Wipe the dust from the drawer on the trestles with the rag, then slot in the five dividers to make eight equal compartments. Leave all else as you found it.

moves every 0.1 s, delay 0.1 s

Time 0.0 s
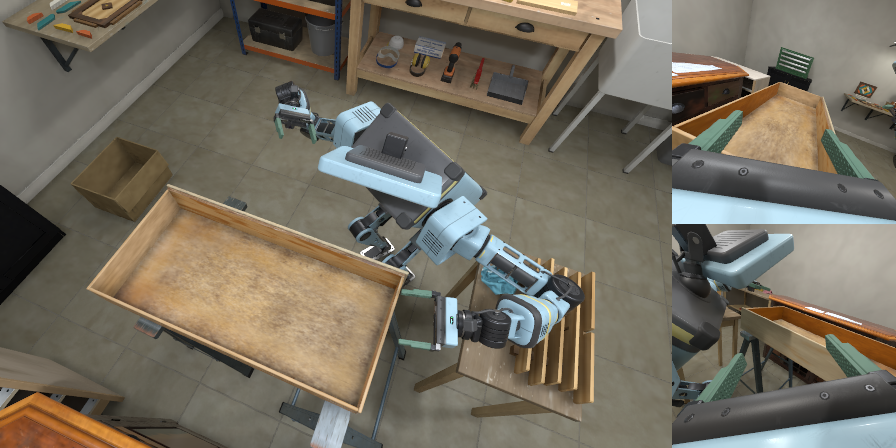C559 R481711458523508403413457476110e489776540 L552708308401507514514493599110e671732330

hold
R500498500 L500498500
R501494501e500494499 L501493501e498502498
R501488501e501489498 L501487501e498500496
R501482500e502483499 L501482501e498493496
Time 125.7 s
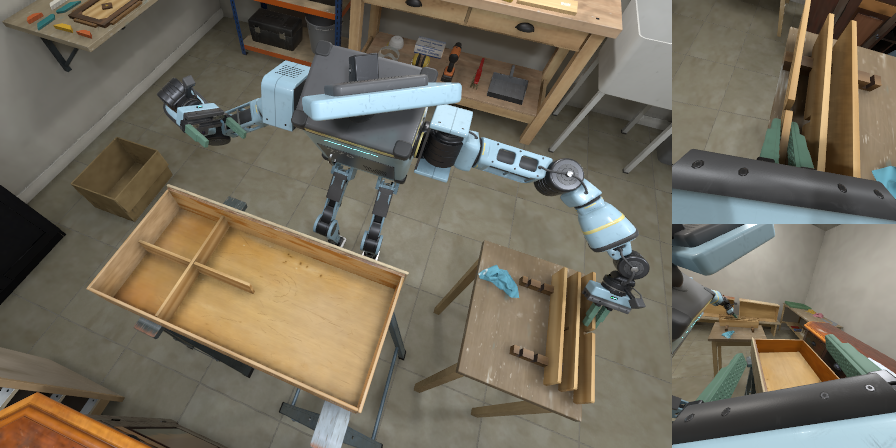C559 R441663409573507432440457432110e404727484 L705758316476579443408500538009e671690403

hold
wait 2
L500488500
L500475500
L500461500e504495515
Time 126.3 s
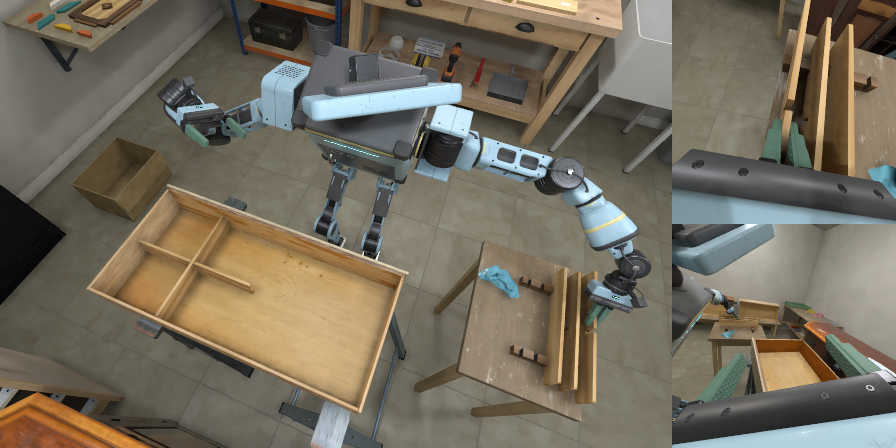C559 R441663409573507432440457432110e404727484 L705753316476579443408500538009e672688405

L500453501e504495516
L499448501
L497448500500501500500
L487451499500503500500
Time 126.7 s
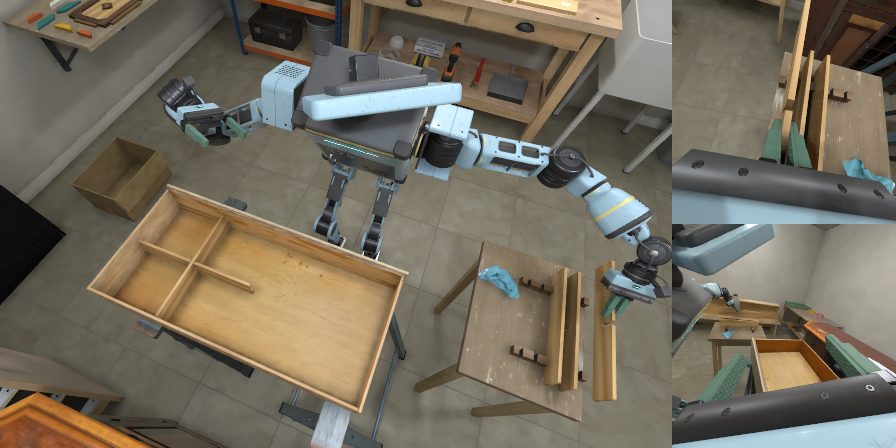C559 R441663409573507432440457432110e404727484 L705731316476579444408500539008e673685410

L475457498499505500500
L462469498499507500500e502499513
L452482497499509500500
L448492496499511501500
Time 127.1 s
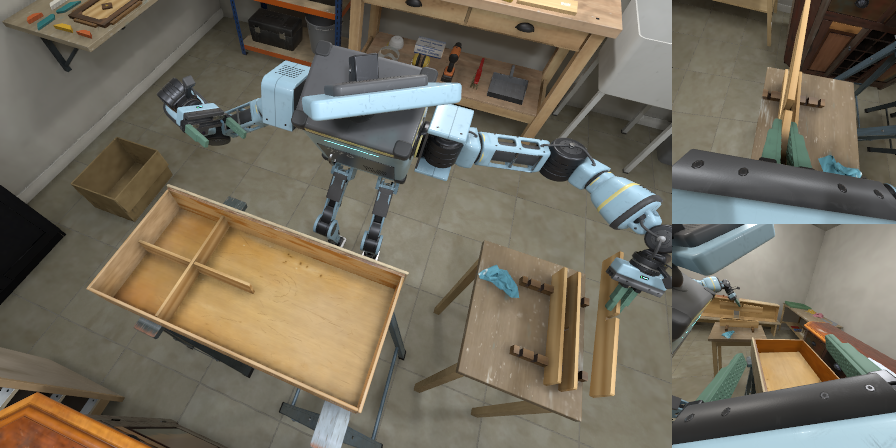C559 R441663409573507432440457432110e404727484 L689718315471579446412501548008e674683415

L447498497500511501500
L446500497500511501500
L446501498500511500500e500502501
L447500498500511500500e500504496
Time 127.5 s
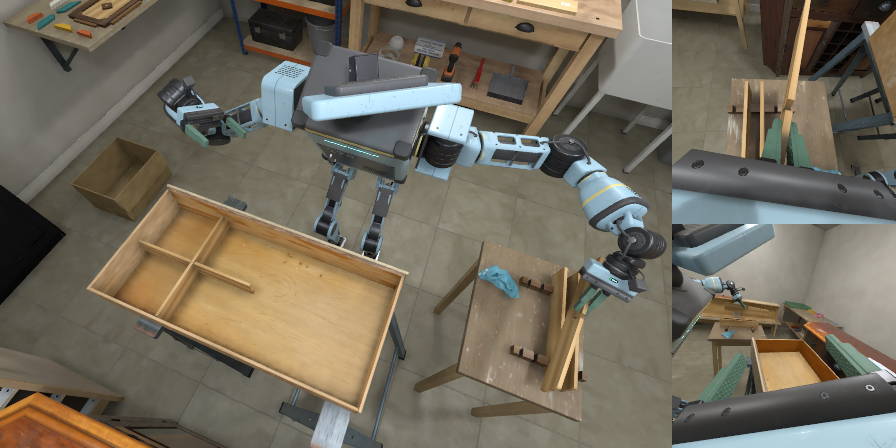C559 R441663409573507432440457432110e403727484 L665718314463579452421500561008e674683417

L447500498500511500500
L448500498500511500500
L447501499500511501500
L447499500500511501500
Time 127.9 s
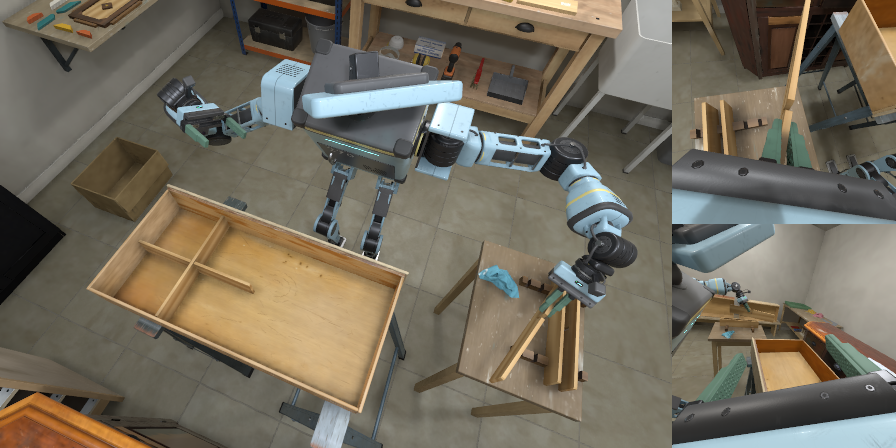C559 R441663409573507432440457432110e404727484 L642718313455579458432500574008e674682413

L447500500500511500500e497502484
L447500500500511500500
L447499500500511501500
L447499500500511501500
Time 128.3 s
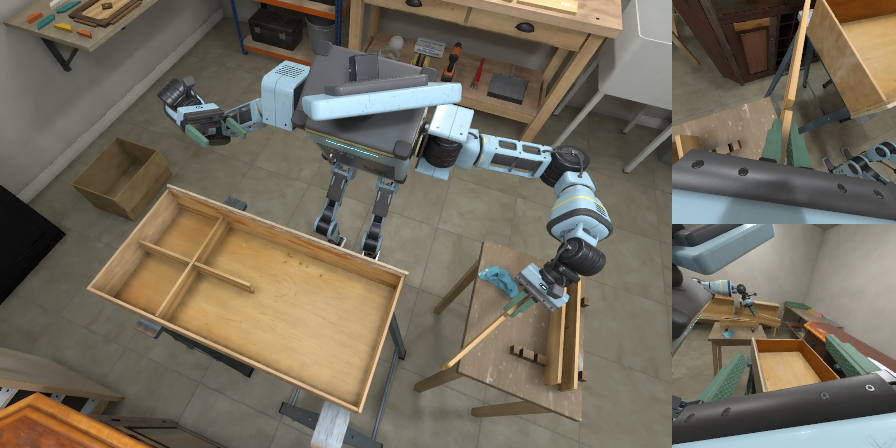C559 R441663409573507432440457432110e404726484 L618718314449579467446500584008e672682405

L448500501500511500500
L448499501499511500500
L448499501499511500500
L448500502500512500500
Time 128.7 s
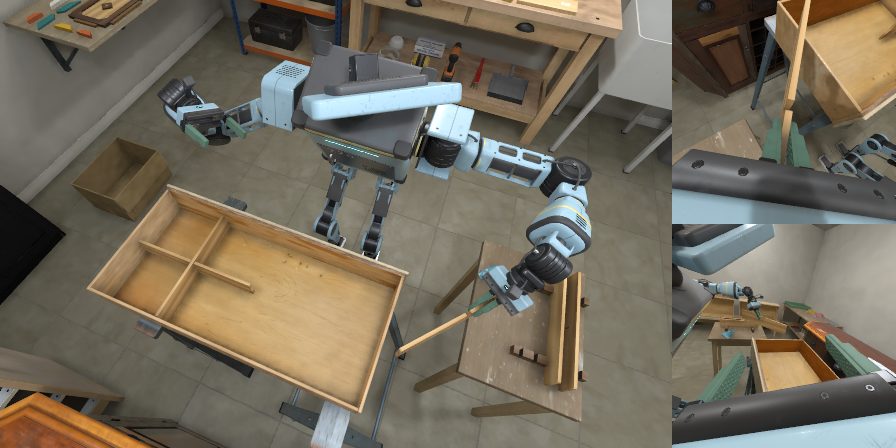C559 R441663409573507432440457432110e404727484 L595718314444579476461500592008e668682393

L447500502500512500500
L447500502500512501500
L448500503500512501500
L448499503500512500500e475500465
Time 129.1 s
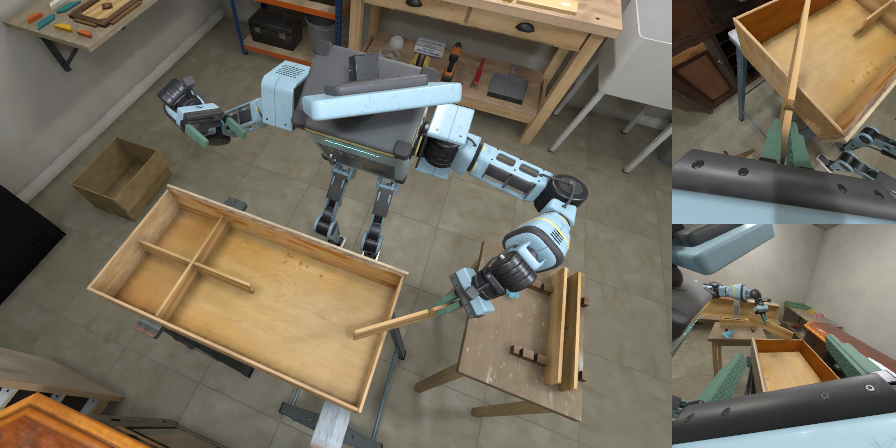C559 R441663409573507432440457432110e404727484 L572718316440579487478500598008e659684377

L448499502500512500500e471497465
L448499502500512500500e470497467
L449500503500512500500
L449500504500512501500
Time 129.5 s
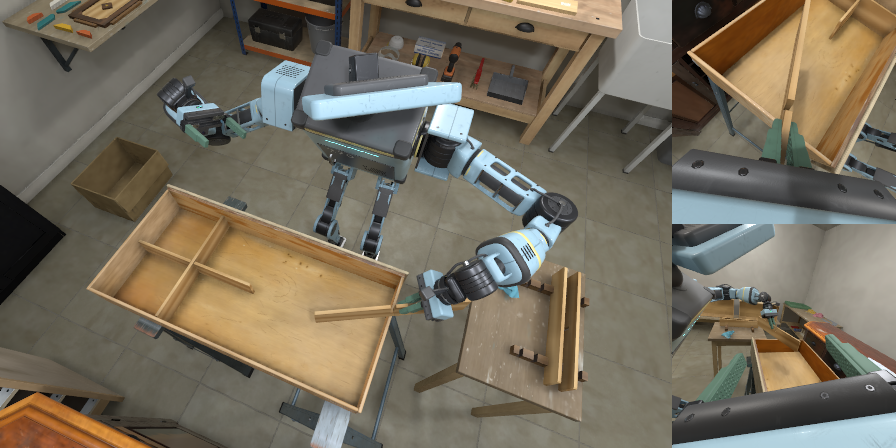C559 R441663409573507432440458432110e403727484 L549718317439580499497499600008e645683362

L448499503499512501500
L449500503499513500500
L449499503500513500500
L449500503500513500500e454499479
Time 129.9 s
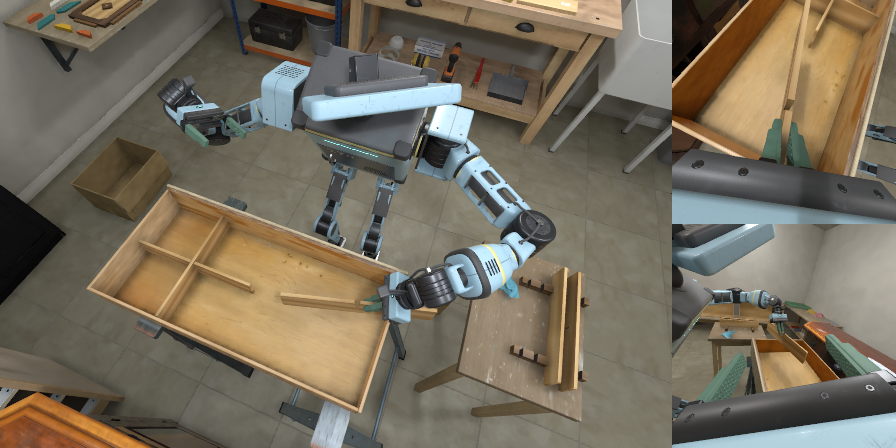C559 R441663409573507432440457432110e403727484 L526718318440579510517500599008e626684350

L449500503500512501500e452498482
L452499503500512501500
L457500502500511500500
L472500501500507500500
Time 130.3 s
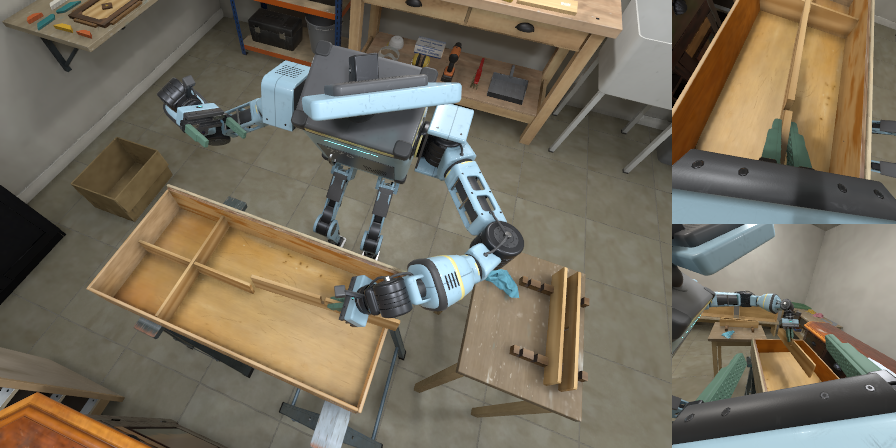C559 R441663409573507432440457432110e404727484 L505719320443579522535499594008e605683344

L487499501
L497499500
hold
hold
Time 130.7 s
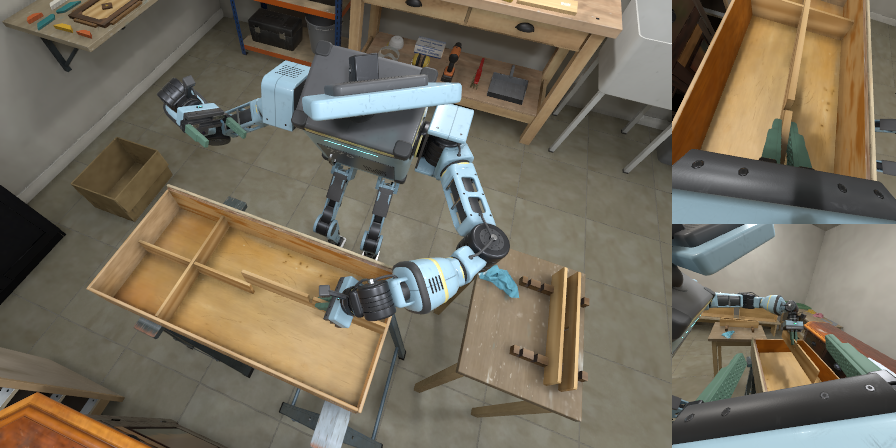C559 R441663409573507432440457432110e404727484 L502719320443579523537500593008e601683343

hold
L501511501500501501500
L501523502500502502500
L500532501
L500533500
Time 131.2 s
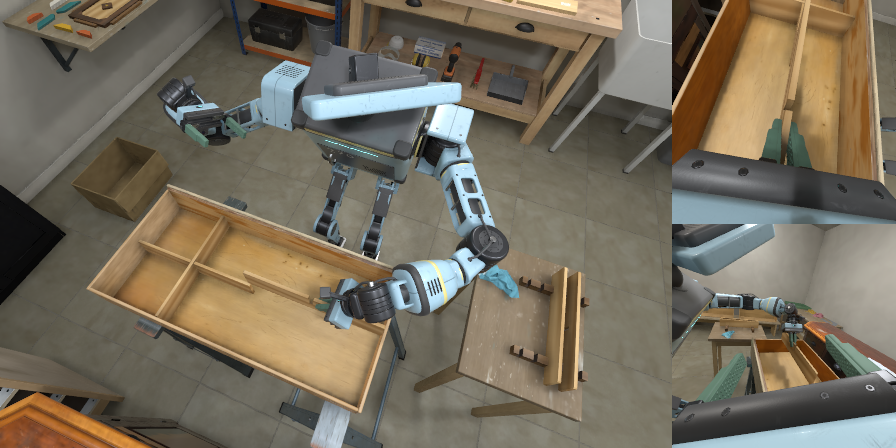C559 R441663409573507432440457432110e404727484 L502725320442578524539500592008e602688344

L500535500
L500535499
L500536500
L500534500e498513502
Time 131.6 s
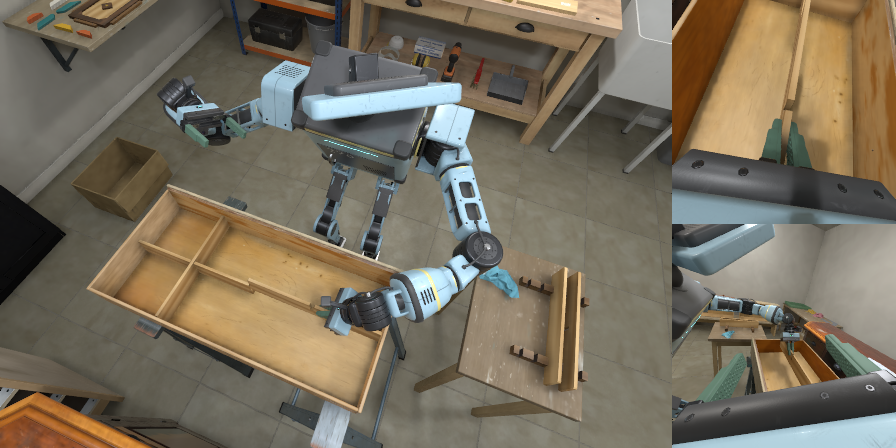C559 R441663409573507432440457432110e404727484 L502741320442578524539500592008e601696344

L502525499
L503515498
L503510499
L502506499
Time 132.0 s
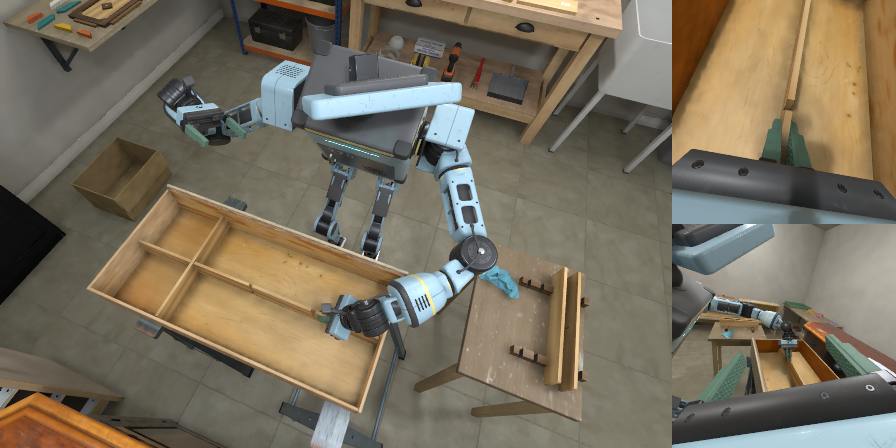C559 R441663409573507432440457432110e404727484 L502751320442578524539500592008e601700345

L501503500
hold
L500500500
hold
L500501500500500500525
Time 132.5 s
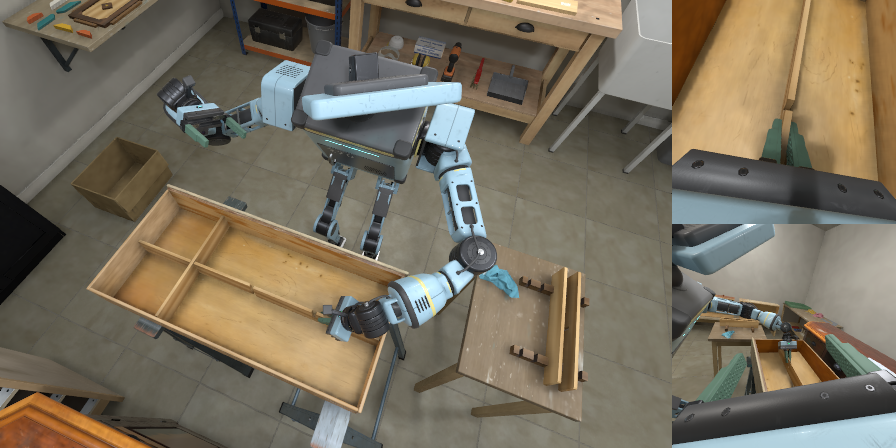C559 R441663409573507432440457432110e404727484 L503752320442578524539500592008e601700345

hold
hold
hold
L500496500
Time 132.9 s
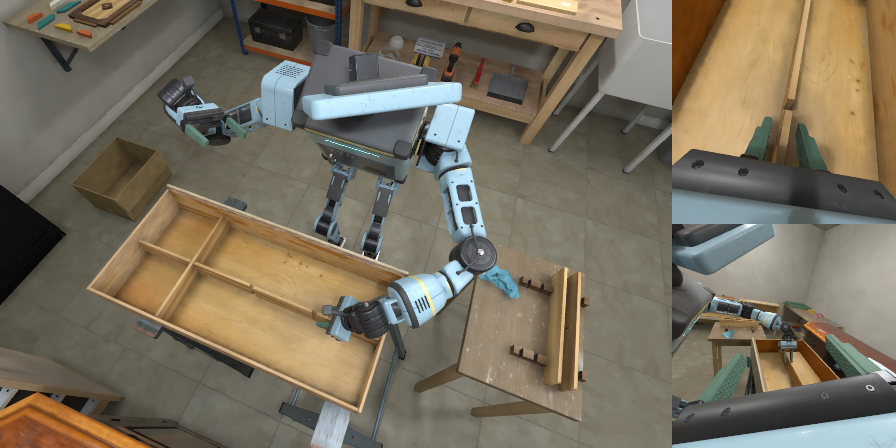C559 R441663409573507432440457432110e404727484 L503752320442578524539500592033e601700345

L500477500
L501456500
L505447500500499500500
L512450501500497500500
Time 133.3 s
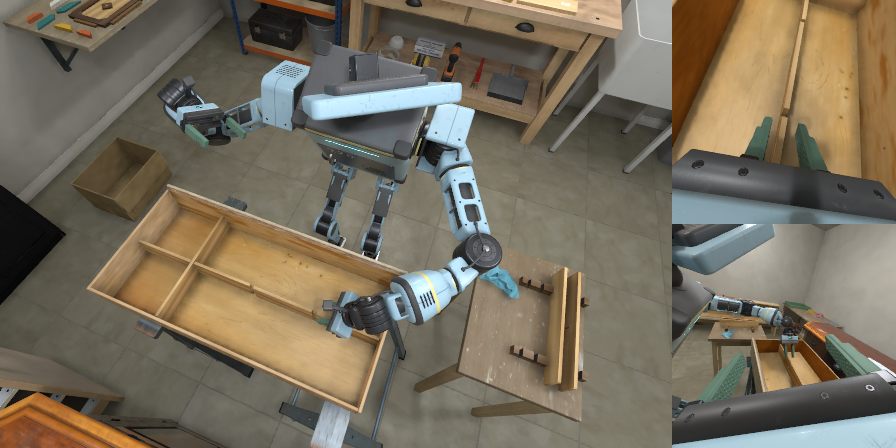C559 R441663409573507432440457432110e404727484 L504737320442578523538501593033e604693344

L527464500500492501500
L541478498500488502500e548486511
L550491498500486502500
L552499498499486502500
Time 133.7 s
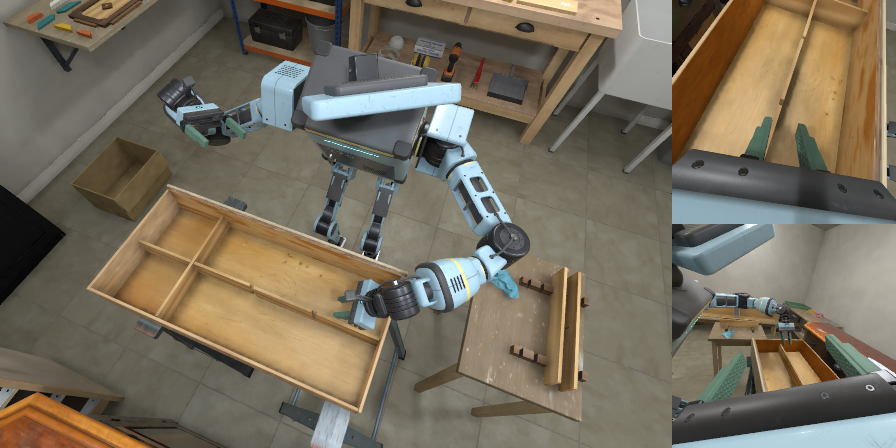C559 R441663409573507432440457432110e403727484 L520726319437577513522502597033e622687349

L552503498499486502500
L552504497500486502500
L553504497500486502500
L553503497499486502500
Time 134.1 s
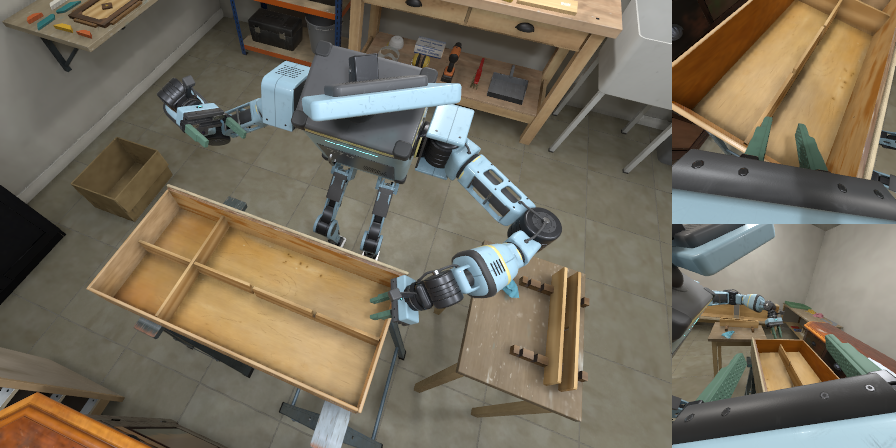C559 R441663409573507432440457432110e403727484 L543727318434575498500503600033e644687362

L553503498499486502500
L553503497500487501500
L554503497500487501500
L553502497499487502500
